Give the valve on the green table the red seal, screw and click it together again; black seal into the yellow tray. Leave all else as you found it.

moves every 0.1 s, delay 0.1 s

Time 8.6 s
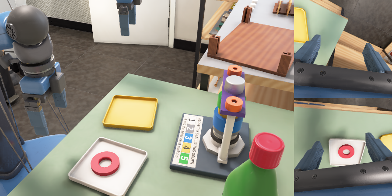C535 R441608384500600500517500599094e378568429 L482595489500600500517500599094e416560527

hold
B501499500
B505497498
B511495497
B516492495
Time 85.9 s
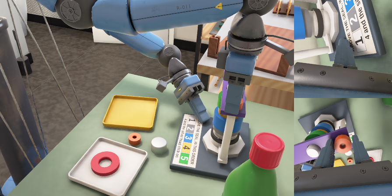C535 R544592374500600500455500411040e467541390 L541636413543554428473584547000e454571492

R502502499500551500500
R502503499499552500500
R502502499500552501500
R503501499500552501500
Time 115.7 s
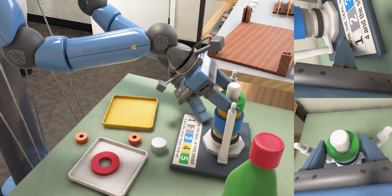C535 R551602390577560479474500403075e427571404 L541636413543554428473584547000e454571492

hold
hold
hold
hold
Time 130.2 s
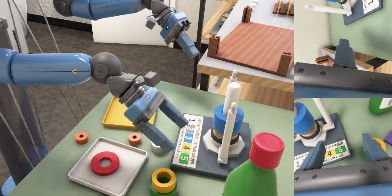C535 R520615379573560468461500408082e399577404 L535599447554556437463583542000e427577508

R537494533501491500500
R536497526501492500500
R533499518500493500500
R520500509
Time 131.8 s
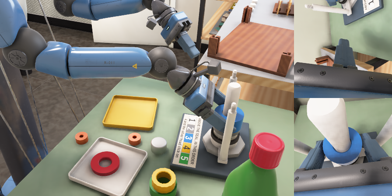C535 R551616391577560480475500403082e426572404 L535599447554556437463583542000e427577508

R500500500
hold
hold
hold
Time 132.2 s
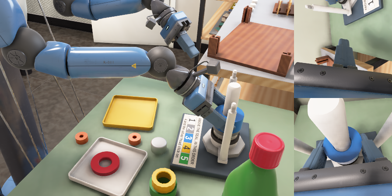C535 R551616391577560480475500403072e426572404 L535599447554556437463583542000e427577508

hold
R499500500500500500495
hold
hold
R500484500
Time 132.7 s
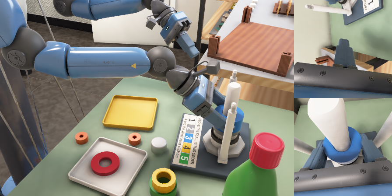C535 R551616391577560480475500403071e426572404 L535599447554556437463583542000e427577508

R500467500
R500459500
R500458500
R500457500
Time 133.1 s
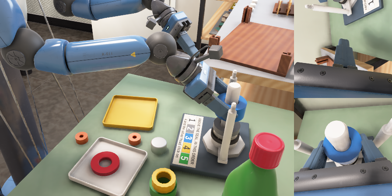C535 R551602391577560480475500403071e426572404 L535599447554556437463583542000e427577508

R501458500
R501463500
R498469499
R485476491500503500500
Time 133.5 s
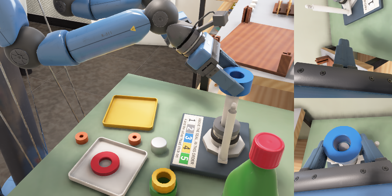C535 R551585391577560480475500403071e429571404 L535599447554556437463583542000e427577508

R471481482500505500500
R460493476500506500500
R455505472500506500500
R455515471500506500500
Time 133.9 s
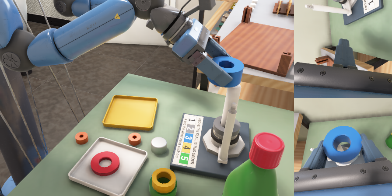C535 R537579382575561475468500405071e417574403 L535599447554556437463583542000e427577508

R456521473500506500500
R459526475500507500500
R462530476500507500500
R465535478499506500500
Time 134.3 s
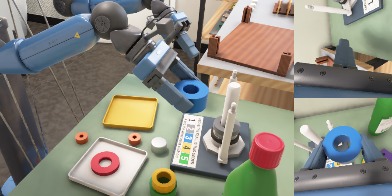C535 R520588371573561469461501408071e403576404 L535599447554556437463583542000e427577508

R468539480499506500500
R474544484500507500500
R480548487500506500500
R487547491500506500500
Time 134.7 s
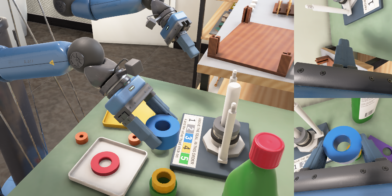C535 R506608362569560461451500413071e387576407 L535599447554556437463583542000e427577508

R492541496500505500500
R497524499
R499508500
hold
